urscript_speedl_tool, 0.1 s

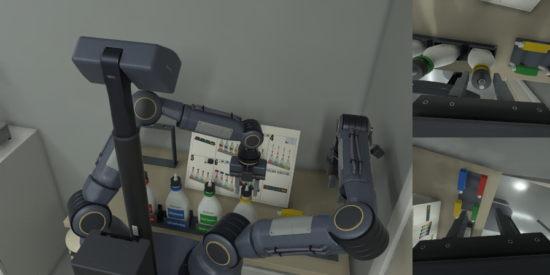R 377 752 808, 0 100 0, 10 0 -100, 52. L 126 831 896, 0 100 -1, 98 0 -20, 46. Base. Camera 1891, 0 57 82, 100 1 0

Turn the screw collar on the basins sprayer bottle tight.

speedl(in_tool([0.000, 0.000, 0.000, 0.00, 0.00, 0.00]), a=5) # right
rq_move(134) # right
speedl(in_tool([0.000, 0.000, 0.000, 0.01, -0.02, -2.21]), a=5) # left
rq_move(148) # left
set_base([0.000, 0.000, 0.00])
